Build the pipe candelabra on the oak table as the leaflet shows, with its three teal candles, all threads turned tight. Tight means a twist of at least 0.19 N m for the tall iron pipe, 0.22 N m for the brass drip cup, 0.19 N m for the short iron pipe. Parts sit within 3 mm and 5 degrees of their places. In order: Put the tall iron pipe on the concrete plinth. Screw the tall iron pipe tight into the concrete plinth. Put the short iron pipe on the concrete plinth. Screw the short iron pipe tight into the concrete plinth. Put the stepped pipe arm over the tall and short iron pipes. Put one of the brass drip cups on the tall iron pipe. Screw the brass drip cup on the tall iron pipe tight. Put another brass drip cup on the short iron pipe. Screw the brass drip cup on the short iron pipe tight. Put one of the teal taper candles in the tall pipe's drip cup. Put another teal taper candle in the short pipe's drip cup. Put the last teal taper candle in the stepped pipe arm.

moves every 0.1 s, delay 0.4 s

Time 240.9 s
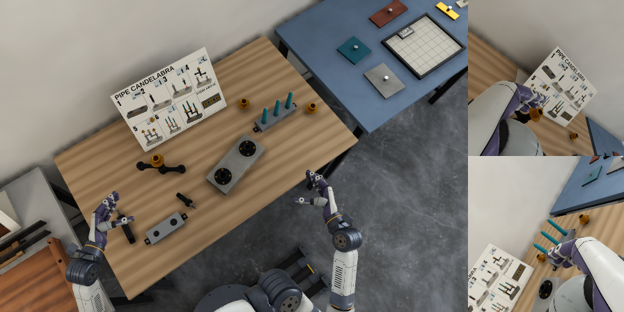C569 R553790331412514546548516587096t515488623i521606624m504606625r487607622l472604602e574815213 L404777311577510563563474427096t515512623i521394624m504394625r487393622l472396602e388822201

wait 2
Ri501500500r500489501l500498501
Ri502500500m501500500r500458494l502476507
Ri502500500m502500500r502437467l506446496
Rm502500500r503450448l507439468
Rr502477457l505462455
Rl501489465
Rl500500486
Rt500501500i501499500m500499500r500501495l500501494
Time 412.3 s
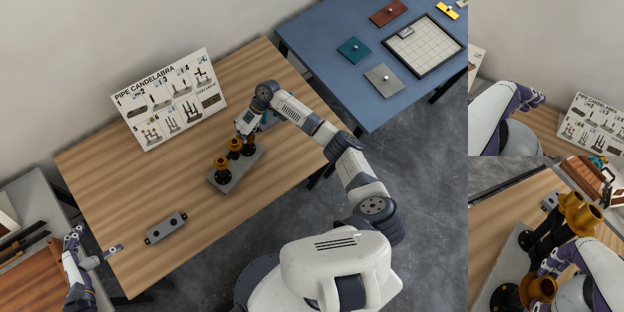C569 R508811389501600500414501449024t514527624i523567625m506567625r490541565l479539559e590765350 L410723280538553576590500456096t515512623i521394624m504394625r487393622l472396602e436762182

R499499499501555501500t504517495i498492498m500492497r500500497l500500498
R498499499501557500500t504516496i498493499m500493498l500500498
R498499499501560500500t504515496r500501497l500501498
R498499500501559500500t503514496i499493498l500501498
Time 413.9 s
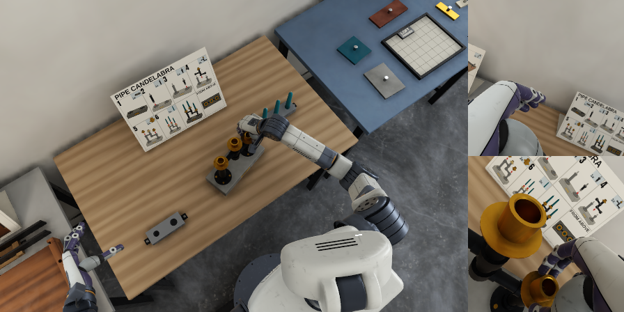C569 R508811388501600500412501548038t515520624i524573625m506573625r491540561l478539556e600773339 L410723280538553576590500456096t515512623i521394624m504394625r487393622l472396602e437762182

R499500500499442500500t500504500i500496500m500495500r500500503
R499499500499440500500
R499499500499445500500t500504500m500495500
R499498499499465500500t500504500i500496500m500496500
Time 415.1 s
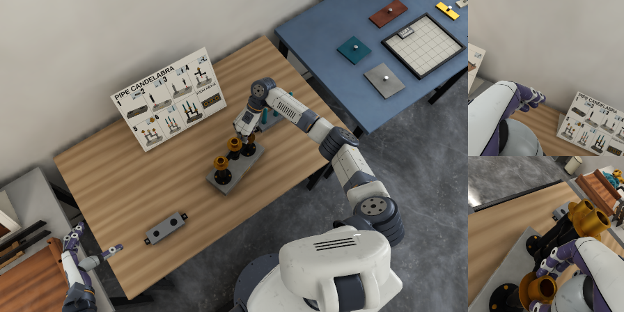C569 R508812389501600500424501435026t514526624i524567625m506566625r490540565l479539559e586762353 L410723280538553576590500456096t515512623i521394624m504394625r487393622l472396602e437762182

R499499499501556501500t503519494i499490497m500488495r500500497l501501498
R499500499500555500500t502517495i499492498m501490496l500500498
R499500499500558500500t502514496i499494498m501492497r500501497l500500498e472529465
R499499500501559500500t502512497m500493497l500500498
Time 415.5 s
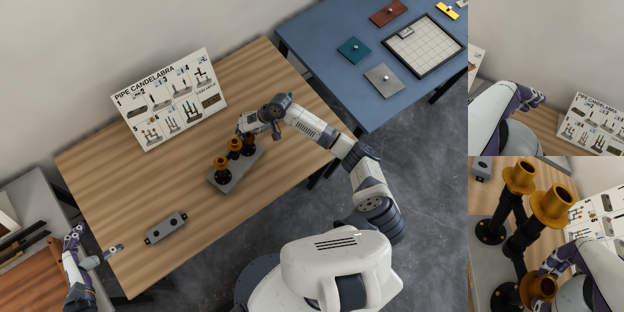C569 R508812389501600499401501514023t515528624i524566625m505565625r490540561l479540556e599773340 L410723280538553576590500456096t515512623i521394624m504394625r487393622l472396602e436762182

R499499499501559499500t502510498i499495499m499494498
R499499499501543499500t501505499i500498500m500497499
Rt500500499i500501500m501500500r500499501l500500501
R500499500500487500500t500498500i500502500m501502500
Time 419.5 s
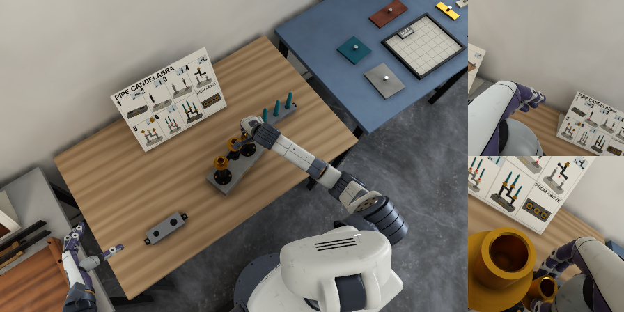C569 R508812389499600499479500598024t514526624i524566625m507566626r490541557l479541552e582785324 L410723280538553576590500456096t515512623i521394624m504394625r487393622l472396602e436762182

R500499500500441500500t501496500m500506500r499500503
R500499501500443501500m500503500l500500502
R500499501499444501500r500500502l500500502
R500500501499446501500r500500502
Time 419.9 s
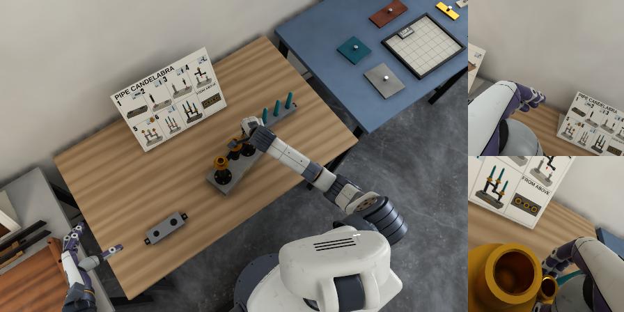C569 R508812388501600500454501589031t514523624i524569625m507569626r491540559l478540553e592782329 L410723279538553576590500456096t515512623i521394624m504394625r487393622l472396602e437762182

R500499501499446501500r500500502l500500502e486480526
R500499500499446501500r500500502
R499500500499444501500r500500502l500500502
R498500501499442501500t500508500i500491500m500491500r500501503l500499502
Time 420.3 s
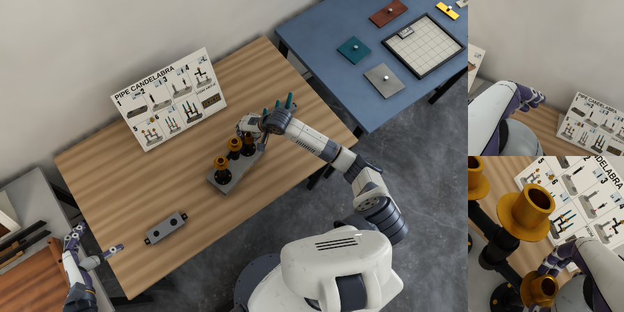C569 R508812388502600500403501525038t515520624i524573625m507573625r490539562l479540556e600769343 L410723280538553576590500456096t515512623i521394624m504394625r487393622l472396602e437762182

R498499500499441500500t500512500i500488500m500488500
R499499499500449500500t500511500i500489500
R500499500500470500500t500505499i499498499m500499499
R501499500t501518494i498494497m499494496r500500497l501501498
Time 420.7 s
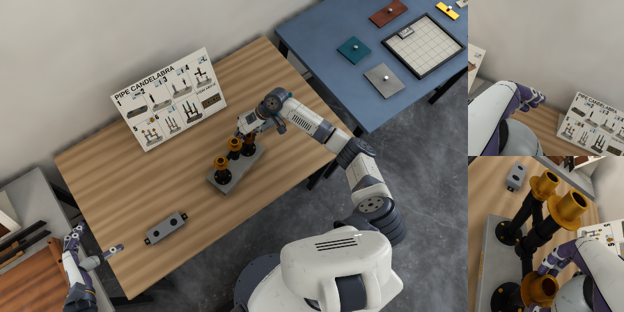C569 R508812389500600501415501447037t515520624i524573625m507573625r490539564l478540558e585762353 L410723280538553576590500456096t515512623i521394624m504394625r487393622l472396602e436762182

R501500500500498499500t502529489i498488495m499489494
Rt502531488i498485495m499486494r500500497l501501497
Rt502531488i498483495m500484494r500500497
R500499499500506500500l500500498
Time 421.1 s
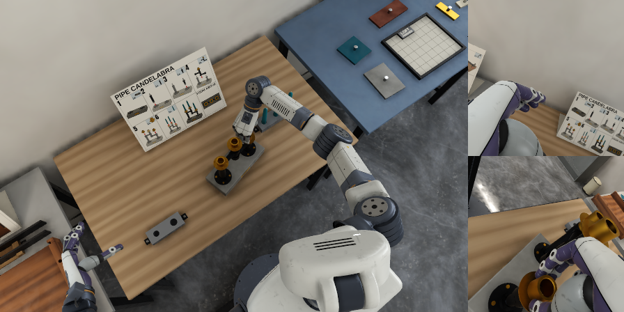C569 R507812389499600500459500409025t516526625i524566626m507566626r490540566l478539559e572755357 L410724280538553576590500456096t515512623i521394624m504394625r487393622l472396602e436762182

R500499499500525500500r500500497l500500498
R500499499500542500500r500500497l500500498
R500499500500550500500
R500499500500544501500t505532487i497486495m499485493r500501497l500501498
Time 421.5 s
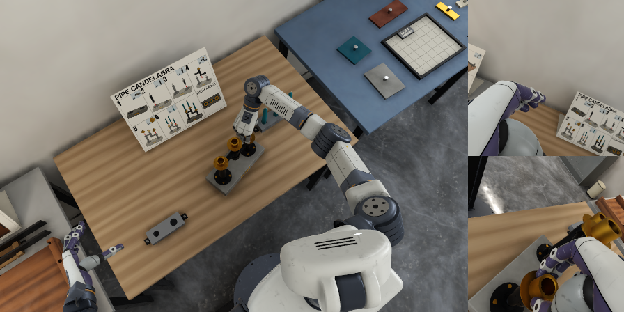C569 R508812389500600500459500409022t515528624i524565625m506565625r490540562l479540556e572756357 L410723280538553576590500456096t515512623i521394624m504394625r487393622l472396602e436762182

R500499500500525501500
R499499500500508500500
Rt507531488m499484493r499501499l500501498
hold
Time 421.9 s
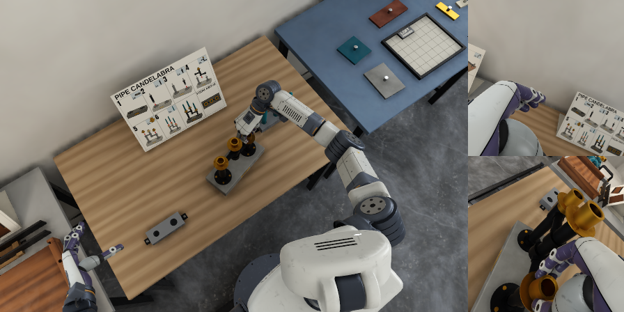C569 R508812388501600500415500448021t513528624i525564625m507565626r491540559l479540554e589764351 L410723280538553576590500456096t515512623i521394624m504394625r487393622l472396602e436762182

R500499500500506500500
R500499500500525500500i497485494r500501499
R500499500501542500500
R500499499501549500500
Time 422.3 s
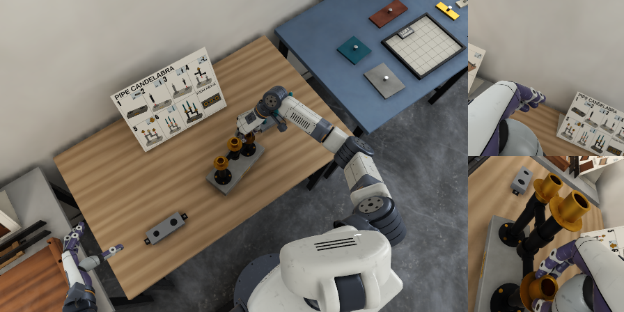C569 R508812388500600500408500461021t513528624i525564625m506565625r490542557l478541552e591765350 L410723280538553576590500456096t515512623i521394624m504394625r487393622l472396602e436762182

R500499500500544501500
R500499500500525501500
R500499500500509500500
hold
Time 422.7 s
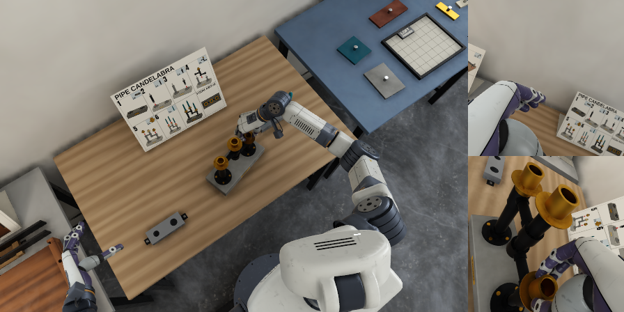C569 R508812388501600500401501512021t514528624i524564625m505565625r490543556l478542551e600769344 L410723280538553576590500456096t515512623i521394624m504394625r487393622l472396602e436762182

hold
R500499501500511500500
R500499501500521500500t508532487
R500499500500522500500
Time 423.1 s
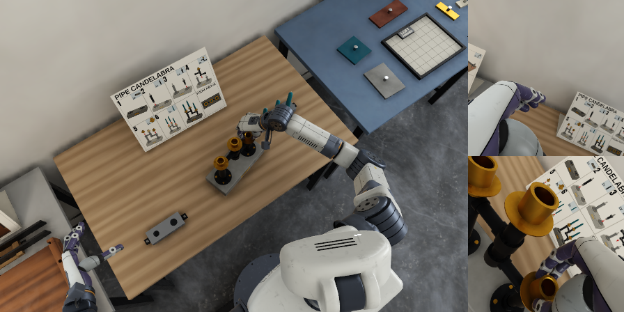C569 R508812388500600500406500533021t512528624i524564625m506565625r490543556l478542551e601771341 L410723280538553576590500456096t515512623i521394624m504394625r487393622l472396602e436762182

R500499500500518500500
R500499500500511500500
hold
hold
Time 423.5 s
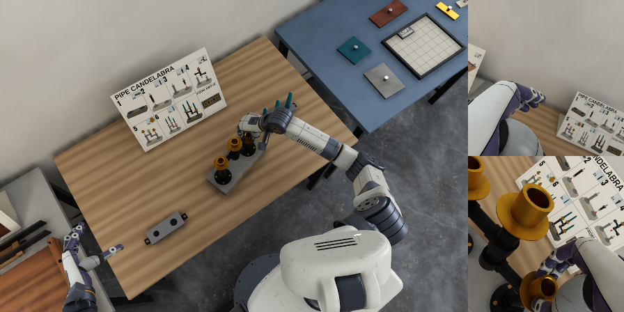C569 R508812388500600500414500550021t513528624i525564625m506565625r490543556l478542551e601774338 L410723280538553576590500456096t515512623i521394624m504394625r487393622l472396602e436762182

R500499500500508500500
R500499500500516500500
R500499500500518500500
R500499501501515499500
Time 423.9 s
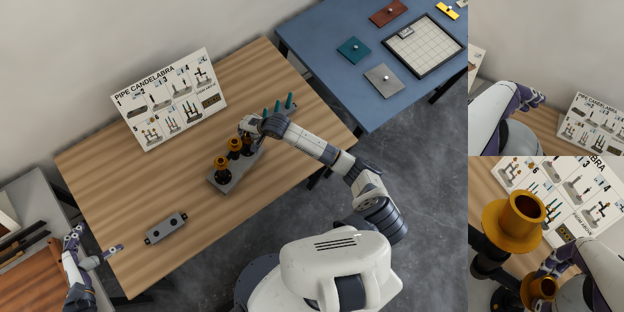C569 R508812388500600500421500561021t513528624i525564625m506565625r490543556l478542551e600775336 L410723280538553576590500456096t515512623i521394624m504394625r487393622l472396602e436762182

R500498501501508499500t511531487i496485495
R500498501500503500500
hold
R501499501t513532487
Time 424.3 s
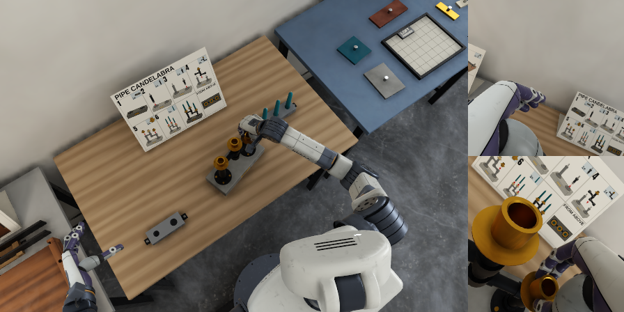C569 R507812388500600500435500576021t511528624i525563625m506565625r490543556l478542551e596779333 L410723280538553576590500456096t515512623i521394624m504394625r487393622l472396602e436762182

R501499501500501500500
R501499501500505500500
R501499501500508500500
R501499501500509499500
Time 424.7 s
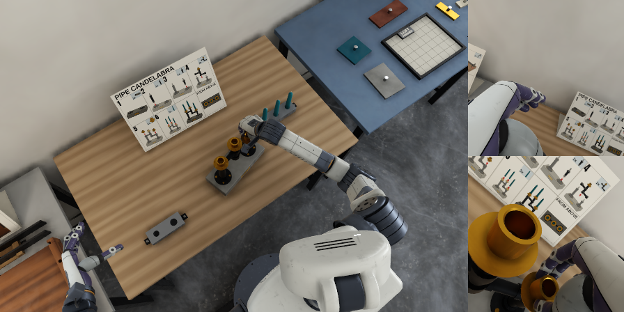C569 R507812388500600500438500578021t511528624i524564625m506565625r490543556l478542551e596779332 L410723280538553576590500456096t515512623i521394624m504394625r487393622l472396602e436762182

R501499501500508499500
Rt514532487
hold
R501499501
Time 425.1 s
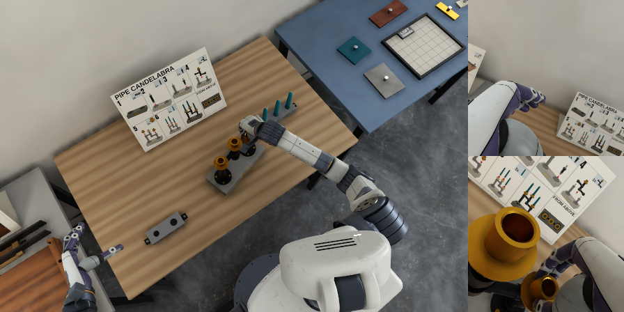C569 R507812388499600500444500583021t511528624i524564625m506565625r490543556l478542551e594780331 L410723280538553576590500456096t515512623i521394624m504394625r487393622l472396602e436762182

hold
Rt511525491i498488496m500488495
R501499501500502500500t504509498i499496499m500496499
Rt500499500i500501500m500501500
